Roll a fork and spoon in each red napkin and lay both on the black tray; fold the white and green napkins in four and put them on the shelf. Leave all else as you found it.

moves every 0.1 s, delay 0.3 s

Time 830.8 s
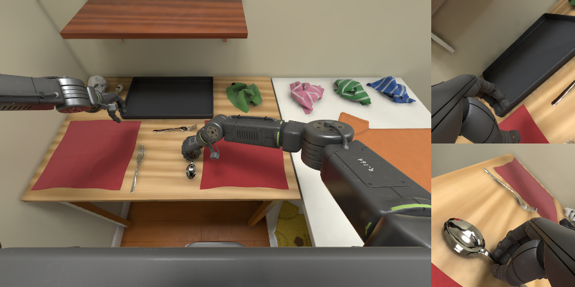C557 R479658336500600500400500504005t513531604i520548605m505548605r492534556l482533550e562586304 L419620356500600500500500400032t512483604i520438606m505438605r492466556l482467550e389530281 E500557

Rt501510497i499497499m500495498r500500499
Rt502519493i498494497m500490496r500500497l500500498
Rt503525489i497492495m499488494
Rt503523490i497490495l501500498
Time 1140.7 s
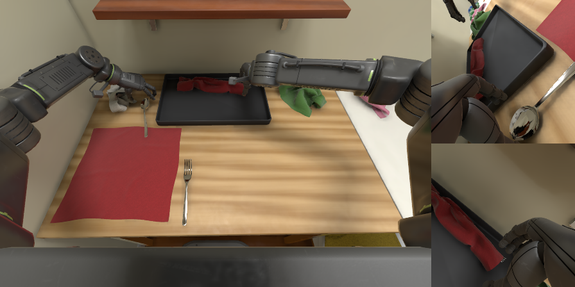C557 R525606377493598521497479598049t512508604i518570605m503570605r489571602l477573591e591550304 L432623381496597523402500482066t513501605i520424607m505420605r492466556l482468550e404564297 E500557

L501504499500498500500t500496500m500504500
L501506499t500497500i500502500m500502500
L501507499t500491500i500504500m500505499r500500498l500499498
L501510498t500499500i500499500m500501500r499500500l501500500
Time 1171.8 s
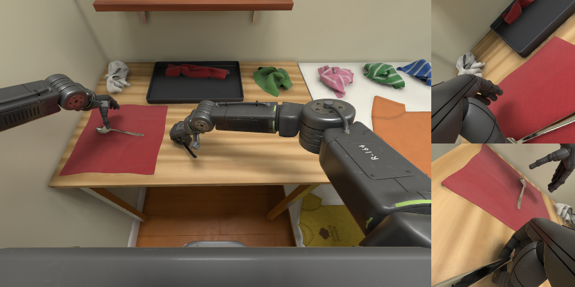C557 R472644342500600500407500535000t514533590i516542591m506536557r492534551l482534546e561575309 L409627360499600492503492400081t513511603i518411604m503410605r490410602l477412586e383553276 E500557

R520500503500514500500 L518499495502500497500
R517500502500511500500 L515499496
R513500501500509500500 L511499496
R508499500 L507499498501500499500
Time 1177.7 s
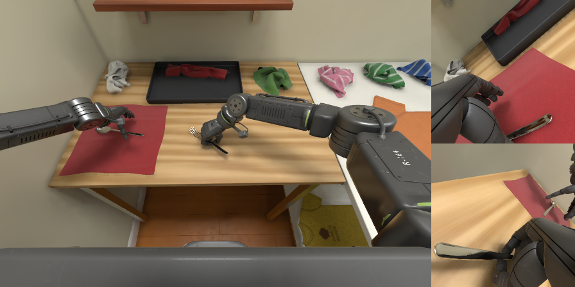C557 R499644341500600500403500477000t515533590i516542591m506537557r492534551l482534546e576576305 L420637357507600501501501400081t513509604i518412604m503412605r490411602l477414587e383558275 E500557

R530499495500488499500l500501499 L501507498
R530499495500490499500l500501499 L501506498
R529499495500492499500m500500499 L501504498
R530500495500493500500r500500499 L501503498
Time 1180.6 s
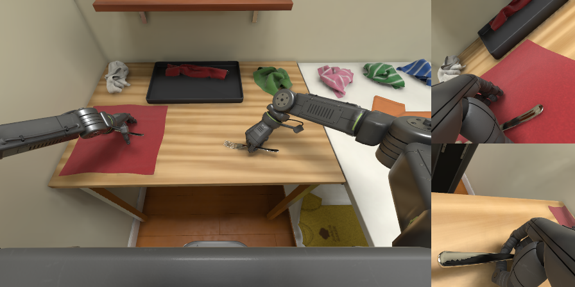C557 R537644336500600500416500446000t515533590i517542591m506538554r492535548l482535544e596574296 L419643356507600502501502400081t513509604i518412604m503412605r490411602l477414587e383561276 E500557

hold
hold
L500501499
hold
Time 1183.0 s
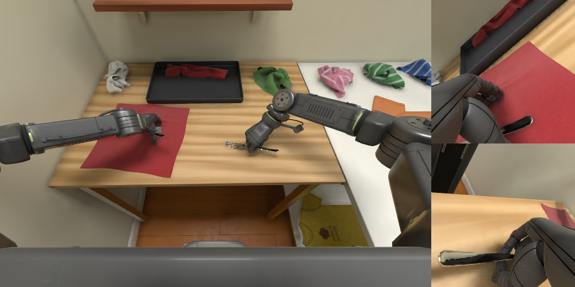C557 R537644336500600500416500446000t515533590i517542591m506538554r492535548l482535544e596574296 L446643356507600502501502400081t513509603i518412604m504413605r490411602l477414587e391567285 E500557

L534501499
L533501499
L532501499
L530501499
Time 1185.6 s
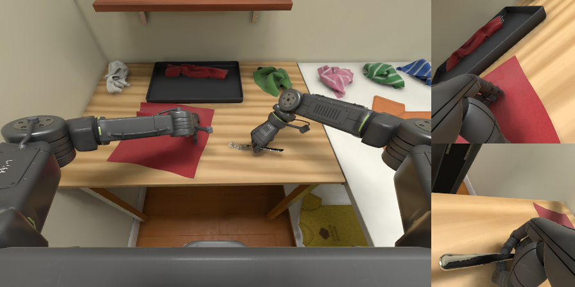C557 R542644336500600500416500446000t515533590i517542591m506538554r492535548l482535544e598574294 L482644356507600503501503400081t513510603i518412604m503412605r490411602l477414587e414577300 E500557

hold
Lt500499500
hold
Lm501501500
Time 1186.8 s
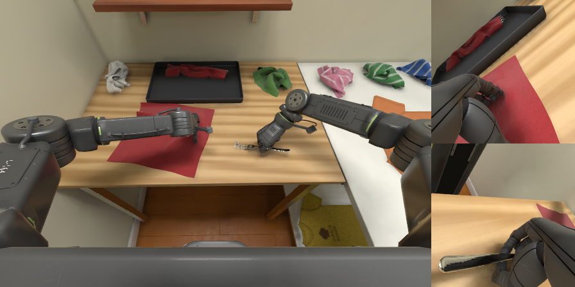C557 R546644336500600500416500446000t515533590i517542591m506538554r492535548l482535544e601573293 L482644356507600502501502400081t513508603i518412604m504412605r490411602l477414587e414577300 E500557

Lt500498501
L500502499
hold
Lt500499500
L499503499
Lt501499500
hold
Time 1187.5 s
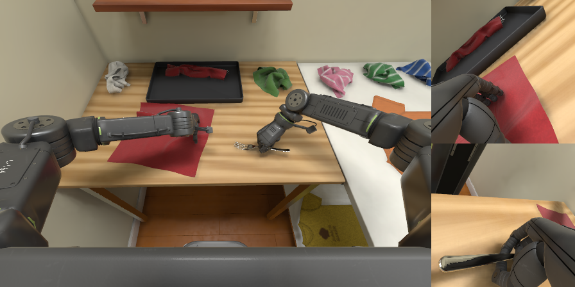C557 R546644336500600500416500446000t515533590i517542591m506538554r492535548l482535544e601573293 L482644357507600502501502400081t513506604i518412604m503411605r490411602l477414587e414578300 E500557

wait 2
L500503499
L503503499499499500500
L506503499499498500500
L509502498499497500500
L512502498499497500500m501502501
L515502497499497499500
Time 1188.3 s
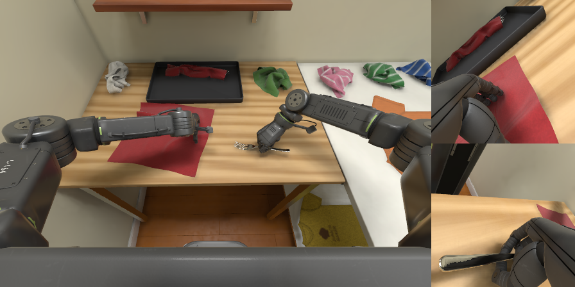C557 R546644336500600500416500446000t515533590i517542591m506538554r492535548l482535544e601573293 L483644357507600503502502400081t513506603i518412604m503411605r490411602l477414587e415578300 E500557

L516502497499496499500m501503501
L516502497499496500500
L516502498499496500500t501500500m501504501
L516502498499496500500
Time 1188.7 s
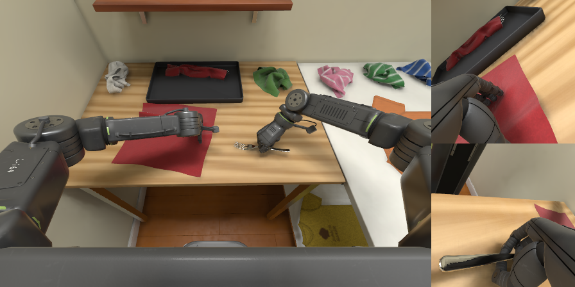C557 R546644336500600500416500446000t515533590i517542591m506538554r492535548l482535544e601573293 L487644356507600503506502400081t513505603i518412604m503410605r490411602l477414587e419579301 E500557

L517502499499496500500
L518502499499496500500t501500500m502504501
L519502500499497499500
L520501500499496499500m502505501
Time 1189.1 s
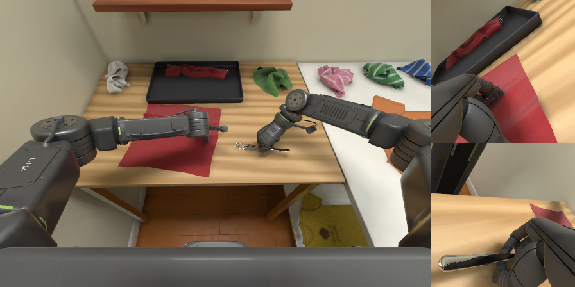C557 R546644336500600500416500446000t515533590i517542591m506538554r492535548l482535544e601573293 L493644356506600503511502401081t513505603i518412604m503411605r490411602l477414587e424581303 E500557

L520501500499496499500t501500500
L520501500499496500500
L519501500499497500500t499503501
L518502500499497500500m500503501
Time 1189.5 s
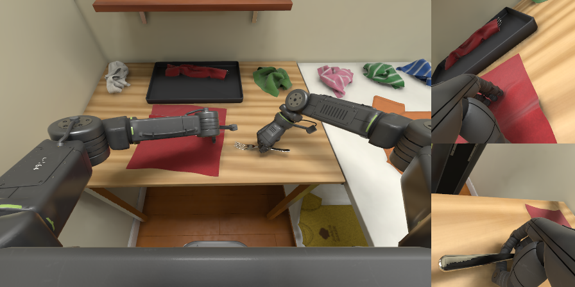C557 R546644336500600500416500446000t515533590i517542591m506538554r492535548l482535544e601573293 L499644356507600503515502401081t513505603i518412604m504412605r490411602l477414587e429582304 E500557

L516501500499497499500t499503500m500502501
L513502499
L510502499499498499500
L506502499m501502501
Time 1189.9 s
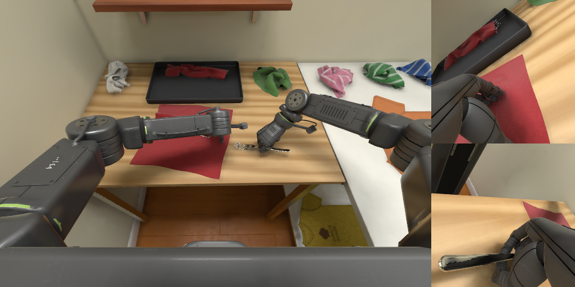C557 R546644336500600500416500446000t515533590i517542591m506538554r492535548l482535544e600573293 L505644357506600503520502402081t513508604i518412604m504413605r490411602l477414587e436583305 E500557

L503502499m501502501
hold
hold
Lm501502501
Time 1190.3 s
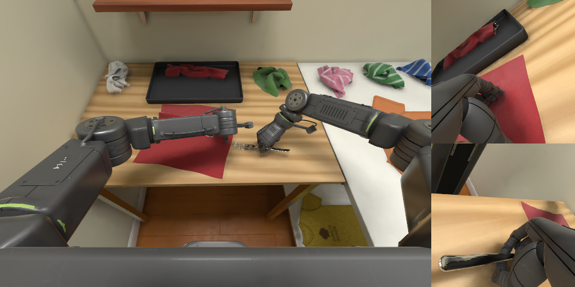C557 R546644336500600500416500446000t515533590i517542591m506538554r492535548l482535544e600573293 L508644357506600503522502402081t513509604i518412604m503412605r490411602l477414587e441584305 E500557

L500501499m501501501
R498500495500501500500 L500499499499501500500
R496499491500503500500 L499495499
R494499486500505500500 L498491499499502499500m501501500e496493503
R492499483500506500500 L497487499e494488505
R490499480500507500500 L496485499499502498500m500499499e493485506
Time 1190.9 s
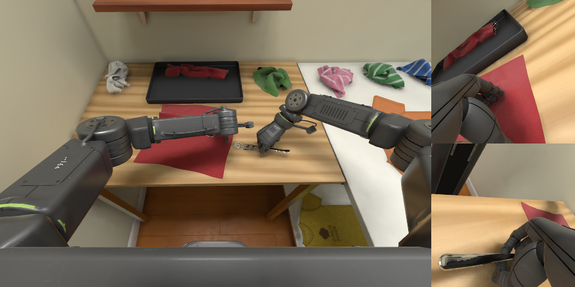C557 R546644335500600500415500447000t515533590i517542591m506538554r492535548l482535544e601573293 L508643357506600503522501402081t513509604i518412604m503412606r490411602l477414587e441584305 E500557

R490499480500508500500 L496484499e493484506
R489499482500509500500 L495484500499502499500e493484506
R489499485500509500500 L495484500500502499500i500501500m499500500e493484506
R488500488500509500500 L491484502500503499500e490481506
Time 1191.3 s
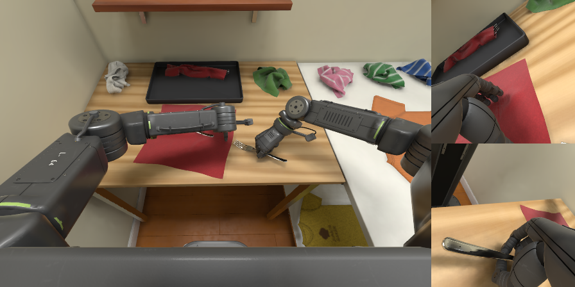C557 R543644329500600500412500453000t515533590i517542591m506538554r492535548l482535544e604572290 L508639357508600502520500402081t513509604i518412604m504413606r490411602l477414587e439581306 E500557

R489500490500509500500 L487485503500503499500t500499501i500501501m500501500r500502500l500501500e486478505
R488499491500509500500 L479485506500503499500m500501500e480480502
R487499491500510500500 L472485509500504499500t500497501i500503501m500502500r500503500e474482499
R486499492500511500500 L465484512500504499500m500502500
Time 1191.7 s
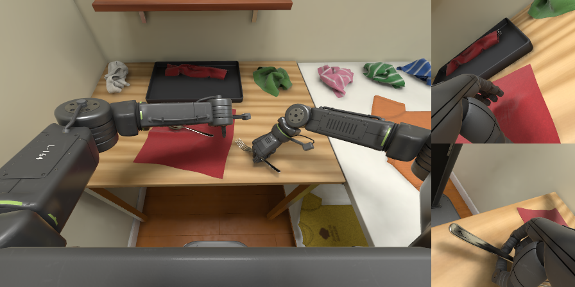C557 R540644325500600500407500463000t515533590i517542591m506538554r492535548l482535544e607572287 L506634357509600501517500401081t513509604i518413605m503412605r490412602l477414587e436575308 E500557

R486499493500511501500 L460484514500505499500t500497500m500502500r500502500l499499500
R486498493500511501500 L456484516500505499500t500497501i500497499m500501500r500502500
R486499494500511500500 L453485517500505499500t500494501i500499500m500501500r500503500l499500500
R486499494500512500500 L453487517500505499500t500498500i500500499m500503500
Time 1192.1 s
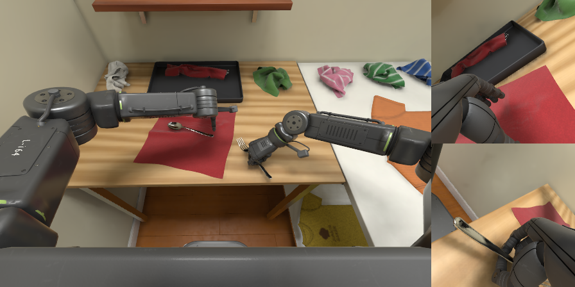C557 R535644322500600500403500476000t515533590i517542591m506538554r492535548l482535544e608572285 L494628362510599501512500401078t513506605i518417606m503415605r490415602l477417588e424567308 E500557

R486499495500513500500 L455489517500506499500t500498499m500504500r500503500l500502501e471489488
R486498496500513500500 L458492516500506499500i500501499e476490489
R486499497500513500500 L462494515500505499500t500499500m500501500r500502500e480491490
R486499499500514500500 L465497514500505499500t500492501i500504501m500503500e484495491
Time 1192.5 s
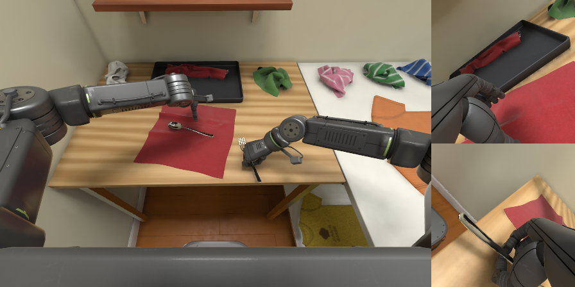C557 R530644320500600500400500491000t515533590i517542591m506538554r492535548l482535544e609572285 L479624368511599500505499400072t513502605i518418606m503417605r490418602l476417589e412563303 E500557

R486499500500514501500 L468498514501505499500t500498500i500501500m500501500r500501500l500501501e487497492
R486499501500515501500 L468499514501505499500t500495500i500502500m500501500r500501500e489497493
R486499501500516500500 L468499514501506499500t499502499i500500499m500502500r500502500
R486499502501517500500 L468500514500506500500t499500500m500501500l500501500
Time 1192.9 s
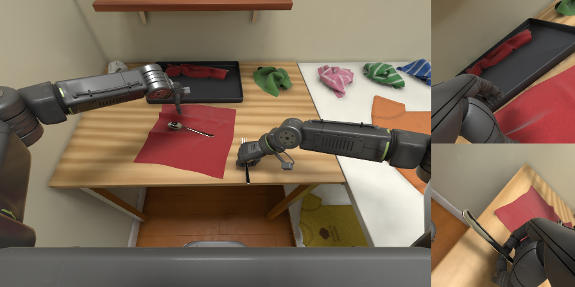C557 R526644320500600500400500507000t515533590i517542591m506538554r492535548l482535544e608572286 L466622373513599499498499400065t513497605i518420606m504420605r490420602l476419589e406561300 E500557

R486499503501517500500 L469499514500506500500t500495500i500503500m500503500r500502500
R486500503500517500500 L471499514500506500500t500501500i500502500m500501500
R486500504500518500500 L473499513500506499500i500502500m500502500
R487499505500518500500 L476500511500505499500t500503500
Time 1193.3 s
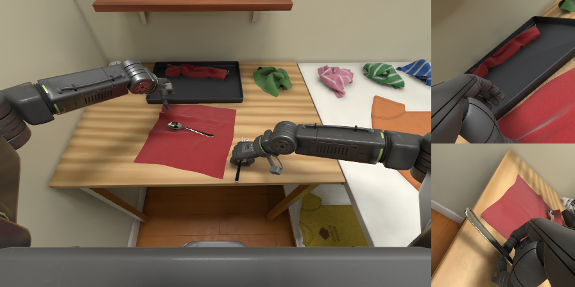C557 R521644321500600500404500526000t515533590i517542591m506538554r492535548l482535544e607574287 L455623379513599498491499400063t513497605i518421605m504422605r490422602l477423591e403560298 E500557

R488499506501519500500 L480499509500504500500
R488499506501519500500e490514502 L486499506501503500500
R489499506501519500500 L491499504
R490499507500519500500 L495500501
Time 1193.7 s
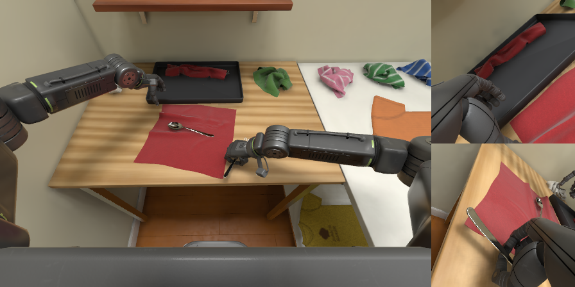C557 R516644323500600500411500546000t515533590i517542591m506538554r492535548l482535544e604579287 L447623383514599497485499401063t513498605i518423605m504423605r490422602l477424591e402560297 E500557

R490499508500519501500
R491499510500520500500
R491499511501520500500
R491499512501521500500
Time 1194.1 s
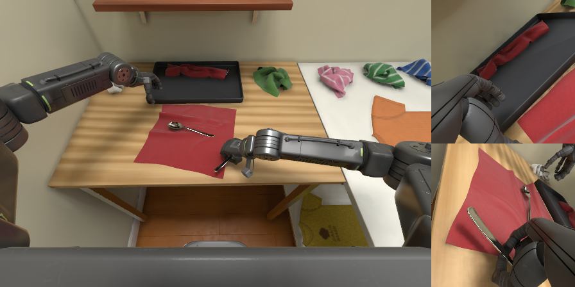C557 R513644325500600500423500563000t515533590i517542591m506538554r492535548l482535544e601582287 L444622385514599497483500401062t513498605i518423605m504423605r490422602l477424591e402561297 E500557

R492499513500521500500
R492499514500521500500
R493499514500520500500
R495499513501519500500
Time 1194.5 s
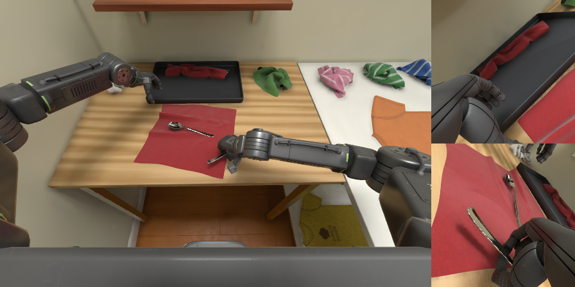C557 R510644330500600500440500580000t515533590i517542591m506538554r492535548l482535544e596588288 L444623385514599498483500401062t513498605i518423605m504423605r490422602l477424591e402561297 E500557

R496499512501517500500
R498499512501517500500e484505506
R498499511500516500500
R499499512500516499500
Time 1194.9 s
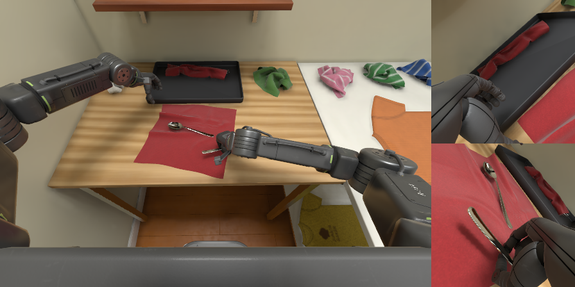C557 R507643335500600500464500593000t515533590i517542591m506538554r492535548l482535544e588593289 L444623385514599498483500401062t513498605i518423605m504423605r490422602l477424591e402561297 E500557

R499499511500515499500
R500499511501515500500
R500499510501513500500
R500499508500511500500
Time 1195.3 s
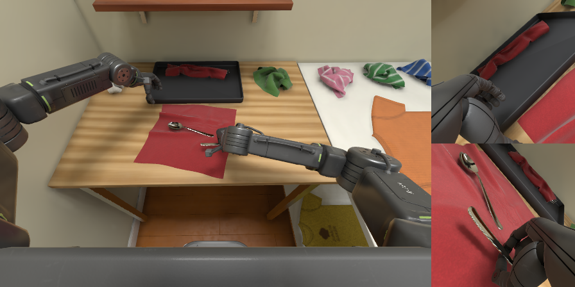C557 R507643340500600499482501598000t515533590i517542591m506538554r492535548l482535544e583595291 L444623385514599498483500401062t513498605i518423605m504423605r490422602l477424591e402561297 E500557

R500499506500509500500
R500499503
hold
hold
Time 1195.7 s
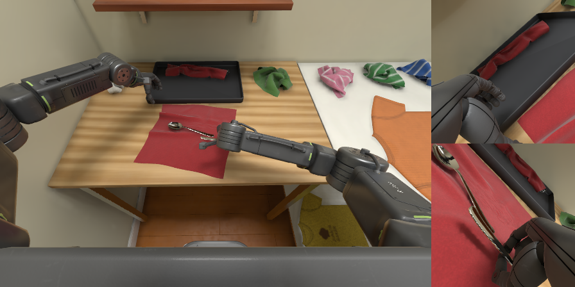C557 R507643343500600499497501600000t515533590i517542591m506538554r492535548l482535544e579596292 L444623385514599498483500401062t513498605i518423605m504423605r490422602l477424591e402561297 E500557

R501499499
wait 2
R498499500500498500500
R495500501500497501500
R491500502500495502500
R489500502500493503500
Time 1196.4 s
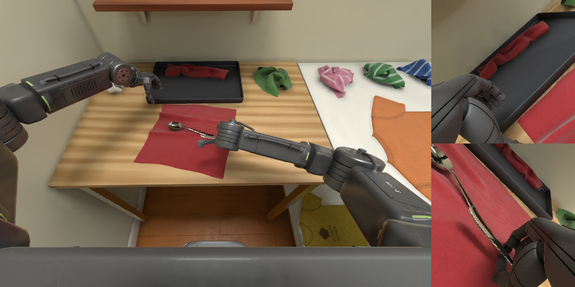C557 R506643344500600500498500600000t515533590i517542591m506538554r492535548l482535544e578596292 L444623385514599498483500401062t513498605i518423605m504423605r490422602l477424591e402561297 E500557

R487499502501492504500
R487499502500492504500
R487499502500492504500
R487499503500492503500
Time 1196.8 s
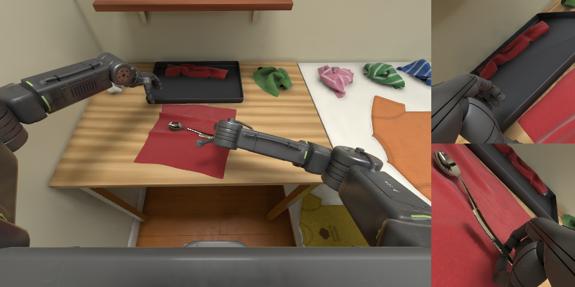C557 R503643345498600499492500600000t515533590i517542591m506538554r492535548l482535544e577596293 L444623384514599498483500401062t513498605i518423605m504423605r490422602l477424591e402561297 E500557

R488499503500493502500
R488499502500494502500
R487499502500495502500e492496506
R487499502500495502500
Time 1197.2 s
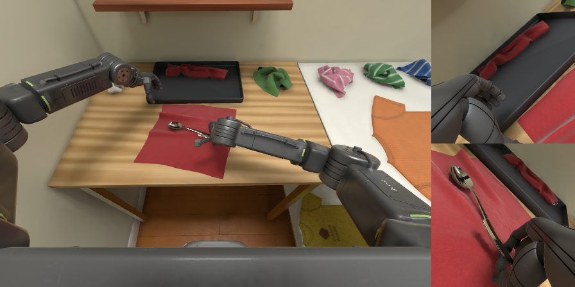C557 R498643346494600499482500598000t515533590i517542591m506538554r492535548l482535544e576596294 L444623385514599498483500401062t513498605i518423605m504423605r490422602l477424591e402561297 E500557

R487499502500495501500
R487499501500495501500
R487499501500495501500
R488499502500495501500
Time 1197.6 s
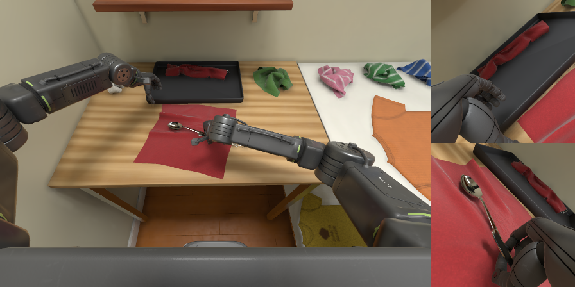C557 R493643347492600498476500597000t515533590i517542591m506538554r492535548l482535544e573595296 L444623384514599498483500401062t513498605i518423605m504423605r490422602l477424591e402561297 E500557

R489499502500496501500
R490499501500496501500
R492499500500497501500
R494499500500497501500
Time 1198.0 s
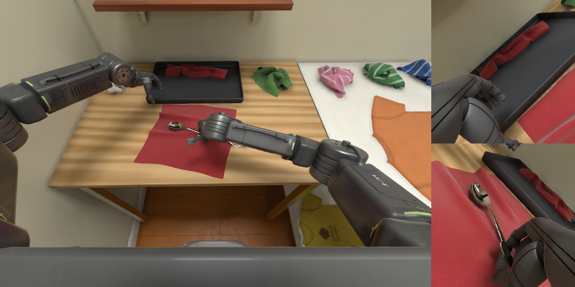C557 R488643348491600497470500595000t515533590i517542591m506538554r492535548l482535544e570594297 L444623384514599498483500401062t513498605i518423605m504423605r490422602l477424591e402561297 E500557

hold
hold
hold
hold
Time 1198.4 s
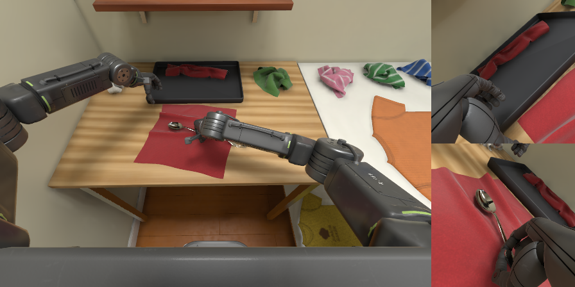C557 R486643348490599497467500594000t515533590i517542591m506538554r492535548l482535544e568594297 L444623384514599498483500401062t513498605i518423605m504423605r490422602l477424591e402561297 E500557

hold
hold
hold
R502499499
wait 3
R498500499
R495501500
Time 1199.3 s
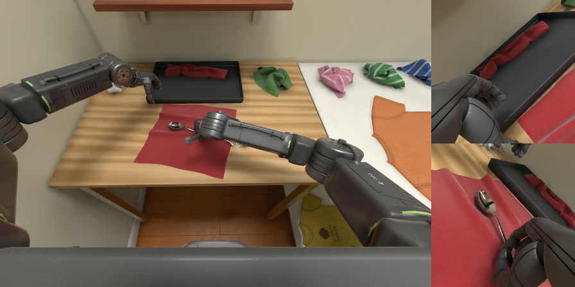C557 R486643348490599497466500594000t515533590i517542591m506538554r492535548l482535544e568594297 L444623384514599498483500401062t513498605i518423605m504423605r490422602l477424591e402561297 E500557

R492502501
R492502501t500504498
R493501501
R494500500
R498496500500501500500
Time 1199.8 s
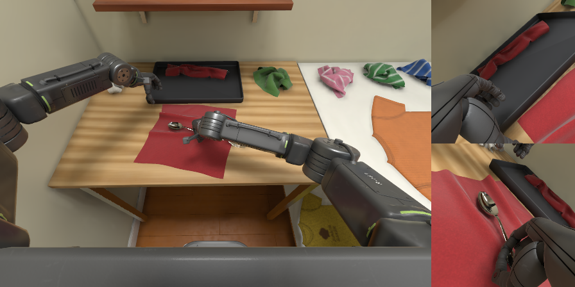C557 R484644349490599497466500594000t515533590i517542591m506538554r492535548l482535544e566594298 L444623384514599498483500401062t513498605i518423605m504423605r490422602l477424591e402561297 E500557

R500490498
R503483498500502500500
R504479497500503500500
R506479497500504500500t501502499i500498499
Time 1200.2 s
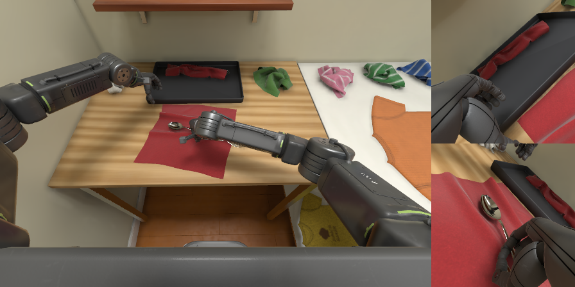C557 R482643349490599497467500594000t514533590i517542591m506538554r492535548l482535544e564594298 L444623384514599498483500401062t513498605i518423605m504423605r490422602l477424591e402561297 E500557

R507482497500504500500m500500501r500500501l500500501e506492504
R511487496500504500500m500499502l500499501
R516492496500505500500t500502499r500500502
R525496496500506500500i500498499l500499501
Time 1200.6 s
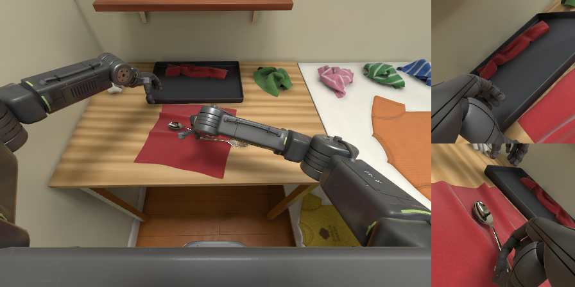C557 R483636348490599497471500596000t514533590i517542591m506538554r492535548l482535544e566592299 L444623384514599498483500401062t513498605i518423605m504423605r490422602l477424591e402561297 E500557

R533497496500508500500t500501499i500499499m500500501
R541497495500509500500
R547497495500509500500
R551497495500509500500e539496486
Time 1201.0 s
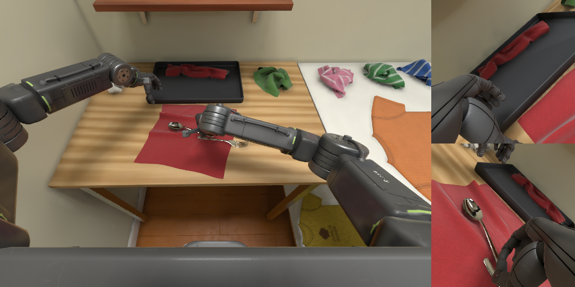C557 R491634347490599498478500597000t514533590i516542591m506537556r492535550l482533545e572592298 L444623384514599498483500401062t513498605i518423605m504423605r490422602l477424591e402561297 E500557

R554498495499510500500e540494485
R553498495499510500500e539493483
R552499494500510500500e536493481
R548499494500509500500
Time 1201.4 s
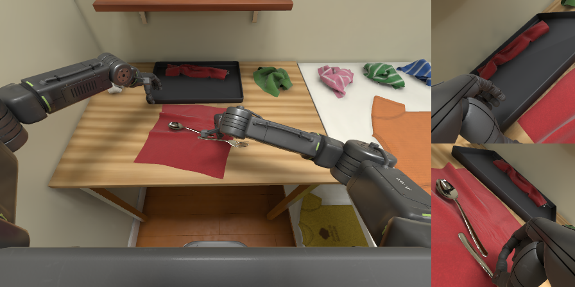C557 R507633346489599499489500599000t514533590i516542591m506537557r492535550l482533546e585591293 L444623384514599498483500401062t513498605i518423605m504423605r490422602l477424591e402561297 E500557

R544500494500509499500t501502499
R539501495500508499500
R535504494500507499500i500497499 L500499499
R533507494500507500500
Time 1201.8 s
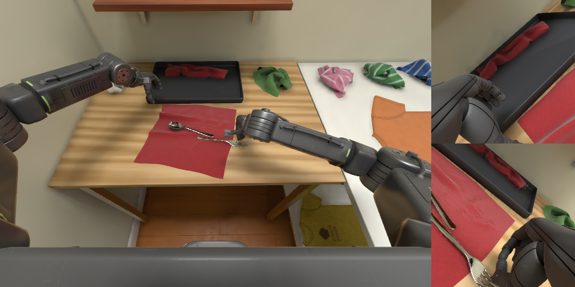C557 R524633344489599500500500600000t514533590i516542591m506537557r492535550l482533546e597589286 L444623385514599498483500401062t513498605i518423605m504423605r490422602l477424591e402561297 E500557

R531510494500507500500
R527510494500506500500
R521509495500504500500i500498499
R513505497
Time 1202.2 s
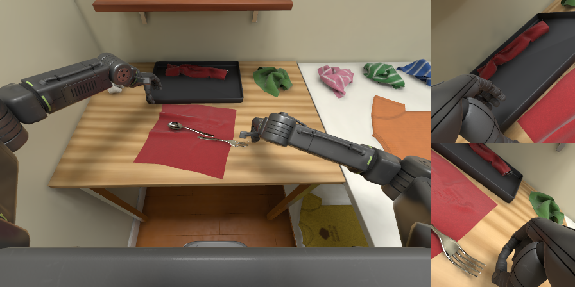C557 R536635343490599501509500600000t515533590i516542591m506537557r492535550l482533546e605588279 L444623385514599498483500401062t513498605i518423605m504423605r490422602l477424591e402561297 E500557

hold
hold
hold
hold
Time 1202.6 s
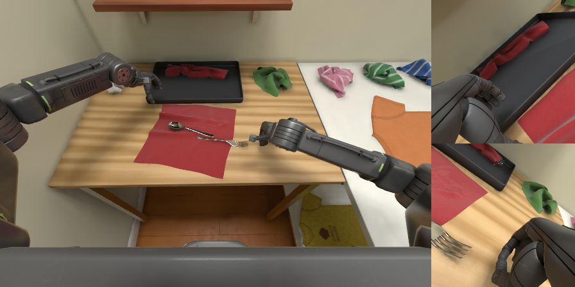C557 R542638342489599502513500599000t515533590i516542591m506537557r492535550l482533546e608587276 L444622385514599498483500401062t513498605i518423605m504423605r490422602l477424591e402561297 E500557

hold
hold
R499500499i500499498
hold
hold
R500499499i500498499
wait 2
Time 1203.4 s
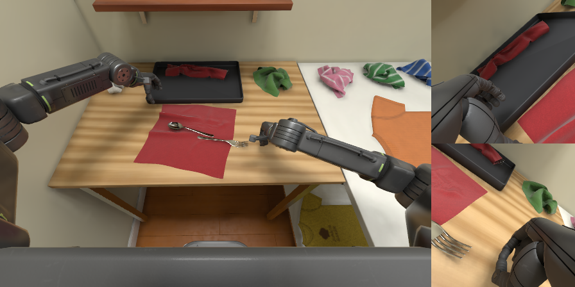C557 R542638342490599501513500599000t515533590i516542591m506537557r492535550l482533546e607587276 L444623385514599498483500401062t513498605i518423605m504423605r490422602l477424591e402561297 E500557

R498501498500501500500
R496504498500501501500
R493507497
R492509497500501502500e495504503
R490509496500501502500
R490509497500501502500
R490507497
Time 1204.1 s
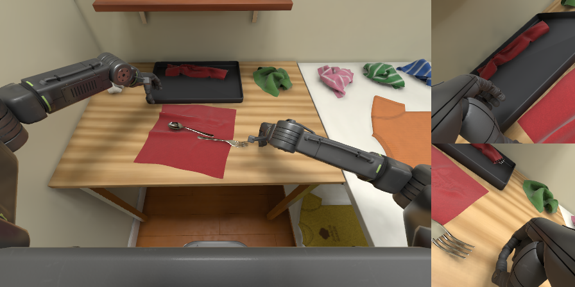C557 R541639341489599501514500599000t515533590i516542591m506537557r492535550l482533546e607588276 L444623385514599498483500401062t513498605i518423605m504423605r490422602l477424591e402561297 E500557

R490505498501501501500
R490503498
R491501499
R491500500
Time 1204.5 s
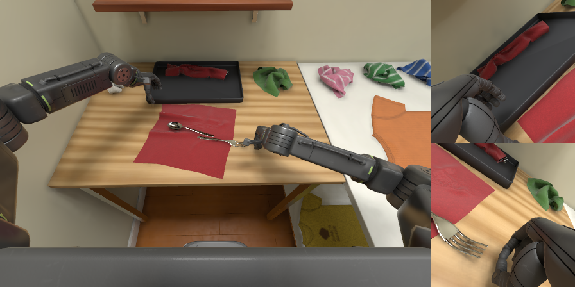C557 R537642341487599501515501599000t515533590i516542591m506537557r492535550l482533546e605590277 L444622385514599498483500401062t513498605i518423605m504423605r490422602l477424591e402561297 E500557

R490499501
R490499501
R490499501
R490499501
